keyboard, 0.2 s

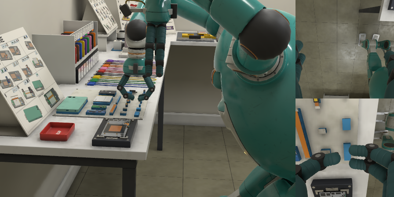R -30 440 1593, 0 100 0, 100 0 -7, 12, tips 0 -15 130, 12 14 130, -12 14 131. L 24 213 1088, 0 100 0, 9 0 100, 126, tips 0 75 145, 12 -74 147, -12 -74 147. Base. Camera 1251, 1 26 96, 100 -2 0

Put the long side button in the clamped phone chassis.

R> d5 w44 x1
